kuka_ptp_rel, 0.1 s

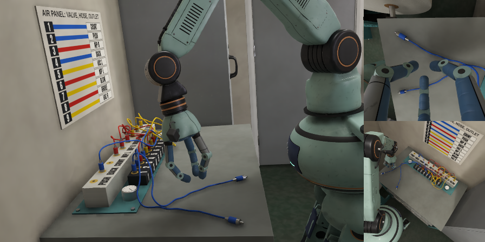R joints -34 35 102 13 47 53, 368 306 950, -21 10 -97, 85 -47 -23, 24, tips 0 -20 146, 17 10 146, -18 10 146. Torso joints 322. Base. Camera 253 1000 1271, 18 -95 -26, -98 -16 -11

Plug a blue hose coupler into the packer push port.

PTP_REL {A1 -1.15, A2 0.95, A3 1.01, A4 0.97, A5 -1.11, A6 -0.82}
